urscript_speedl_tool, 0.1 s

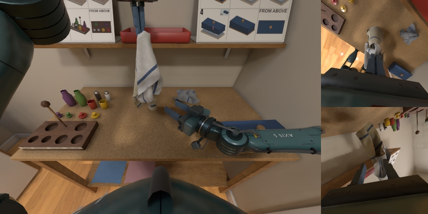R 48 273 309, -67 8 74, -74 -7 -66, 50. L -67 48 427, 0 100 -1, 91 0 41, 3. Base. Head 0 41. Camera 511, 0 66 75, 100 0 0

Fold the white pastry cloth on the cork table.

speedl(in_tool([-0.058, 0.000, 0.050, -0.30, -0.11, 0.34]), a=5) # right
rq_move(140) # right
speedl(in_tool([0.000, 0.000, 0.000, 0.00, 0.00, 0.00]), a=5) # left
rq_move(255) # left
set_base([0.000, 0.000, 0.00])
set_head([0.00, 0.00])
